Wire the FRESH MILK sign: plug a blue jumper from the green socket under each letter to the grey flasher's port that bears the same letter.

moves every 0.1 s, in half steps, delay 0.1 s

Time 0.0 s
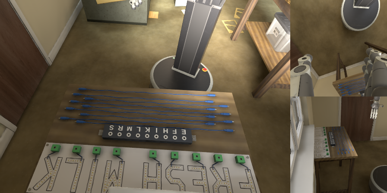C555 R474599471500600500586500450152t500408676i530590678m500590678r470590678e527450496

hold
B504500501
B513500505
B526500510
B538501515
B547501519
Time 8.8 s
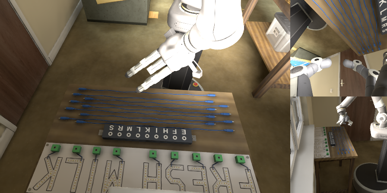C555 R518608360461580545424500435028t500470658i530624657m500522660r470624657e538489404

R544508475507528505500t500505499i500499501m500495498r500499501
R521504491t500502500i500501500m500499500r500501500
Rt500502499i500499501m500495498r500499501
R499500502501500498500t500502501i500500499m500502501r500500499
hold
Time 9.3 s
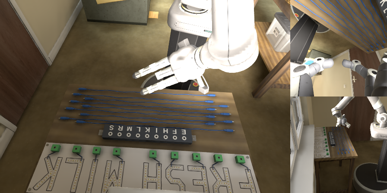C555 R524609357466578553416500445020t500475658i530622659m500519659r470622659e538494397

Rt500501500i500504496r500504496
Ri500505496r500505496
R500500500
R510500492499512502500
R526502484499526502500i500501499r500501499
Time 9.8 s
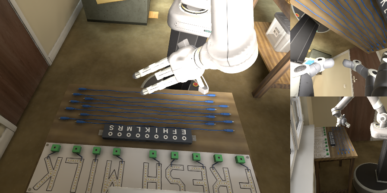C555 R525609356467578554414500449022t500476658i530625657m500521660r470625657e538494396

R547508472499540502500
R565516460498550503500
R574522454499556504500e488548448
R578526455500560503500
R578530455499562502500
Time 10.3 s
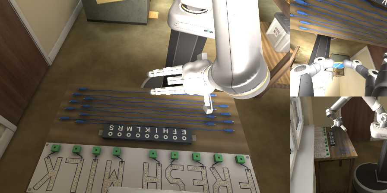C555 R543614346493577563400496495022t500476658i530625657m500521660r470625657e536505383

R578530455499562502500
R575532455500562503500
R570534459500562503500
R568534462500562503500
R564534464500562503500e487514494
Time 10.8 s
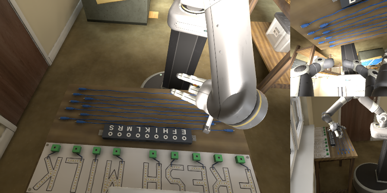C555 R564623334527577558415491551022t500476658i530625657m500521660r470625657e535515375

R560536467500562503500e487508498
R556538469499564502500e490502503
R553540474499564502500e491496506
R549540476500562503500e491494509
R542544478502562501500e491492509
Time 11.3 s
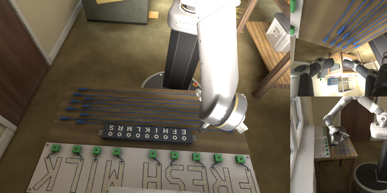C555 R581634325553577535458487590022t500476658i530625657m500521660r470625657e533516375

R535548481502562501500e491492509
R526554487502558501500
R520558492500552500500
R511558495500532500500
R503552500499512502500
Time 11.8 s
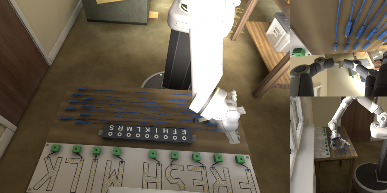C555 R589647321564576510503484599022t500476658i530625657m500521660r470625657e531517375

R500534500
hold
hold
hold
hold
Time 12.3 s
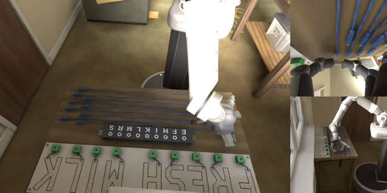C555 R589653320563577508506485599022t500476658i530625657m500521660r470625657e530521372

R498508499
R500518497
R500520497
R498514499
R499508502
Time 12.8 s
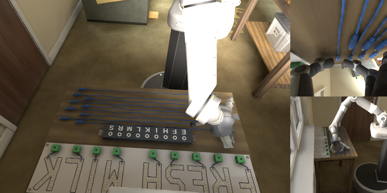C555 R588657320563577508505485599022t500476658i530625657m500521660r470625657e530523371

R500506500
R500504500
hold
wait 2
R500502500
R500504500
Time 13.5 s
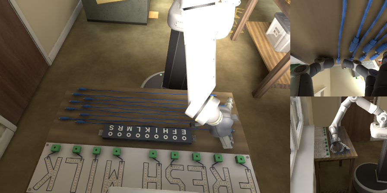C555 R588658320563577508506485599022t500476658i530625657m500521660r470625657e530524370

hold
hold
R500504500t500504501m500496500
R500506500m500495500
Rt500504501m500495500
R500502503t500503501m500495500
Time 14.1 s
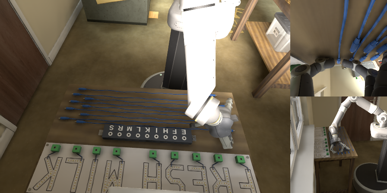C555 R588658319563577508506486599015t500479657i530625657m500518660r470625657e530525370

Rt500503501m500495500
R500504503t500503500m500495500
Rt500504500m500495500
R500506503m500495500
Rt500504500m500498500
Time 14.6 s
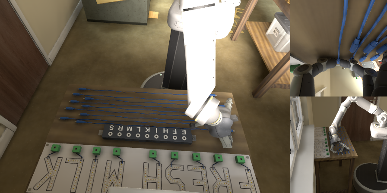C555 R588658320563577508506486599004t500484657i530625657m500511660r470625657e530525370

Rt500502499i500499501m500494497r500499501
R502502501t500511493i500496504m500480486r500496504
R502498501t500518487i500493506m500469475r500493506
R502488501t500521485i500491507m500465471r500491507
R500478500t500520487i500489508m500468475r500489508
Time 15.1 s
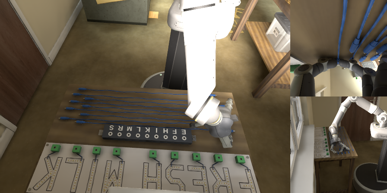C555 R588658320563577508506485599003t500484658i530619662m500511660r470619662e530524371

R500470500t500518489i500489508m500471480r500490507e495482514
R500466500t500515491i500493505m500476484r500493505e496478517
R500468500t500512493m500480488r500498501e502478514
R500474500i500501499r500502499e503484510
R500484500e501490506
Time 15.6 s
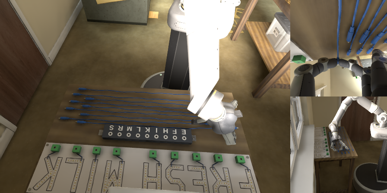C555 R589650320563577508506485599003t500484659i530605672m500510661r470604673e530519374

Re500496503
Ri500499500m500481487r500502499
Ri500497501
hold
Ri500495502
R495486494i500494503
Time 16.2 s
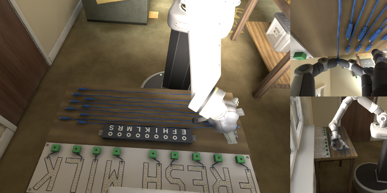C555 R589648320563577508506485599003t500484659i530603673m500510661r470606671e531518375

R489462485499500504500
R466442479498498516500i500495502
R442432479498496530500
R417434483498494540500t500514491m500477484
R397444486499494546500t500517489m500474481
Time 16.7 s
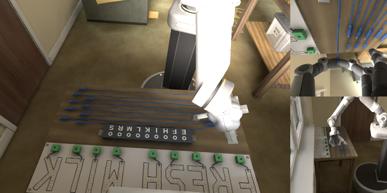C555 R578635315550586508506487599003t500484659i530595676m500510661r470606671e541505382

R386458491500494552500t500519487m500471477
R383472496500494556500t500521485m500468474e547472521
R386482498498494555500t500523483m500465470
R388490499498494555500m500464469
R404496501500496552500t500524482
